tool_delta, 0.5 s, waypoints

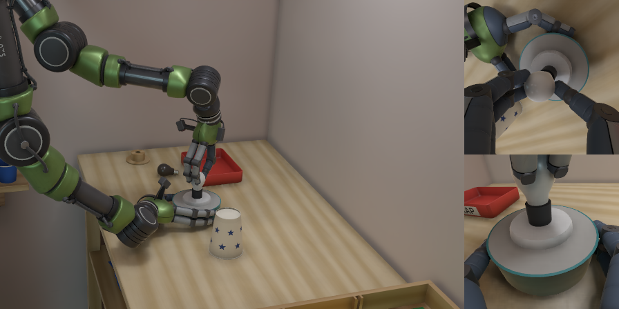R -51 810 1512, 73 22 65, 67 0 -75, 112, tips 0 -64 145, 12 66 147, -12 65 147. L -39 733 1522, -15 95 -27, 45 31 84, 26, tips 0 21 144, 12 -22 146, -12 -22 146. Base. Camera 835, 2 40 92, 100 -6 0

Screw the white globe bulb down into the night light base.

R500500500500500500485t500537500i500471502m500473502 L496499501498526587485t500476490i500521492m500519493 B500500500
